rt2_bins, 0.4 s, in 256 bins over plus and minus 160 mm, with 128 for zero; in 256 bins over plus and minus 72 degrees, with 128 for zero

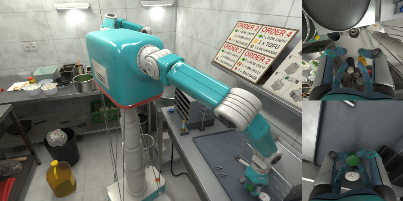R 228 -660 37, 0 0 -100, 76 -65 0, 26, tips 0 -18 123, 19 0 123, 0 21 123, -20 0 123. L 359 324 322, 0 0 -100, 24 -97 0, 40, tips 0 26 123, 26 0 123, 0 -27 123, -27 0 123. Base. Camera -358 -780 746, 48 71 -52, 82 -57 -2

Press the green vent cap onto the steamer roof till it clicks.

0 133 158 160 128 127 135 233 128 128 127 128 128 128 128 128 127 128 128 127 128 128 128 128 128 128 175 128 128 128 128 128 128 128 128 128 128 128 128 128 128 128
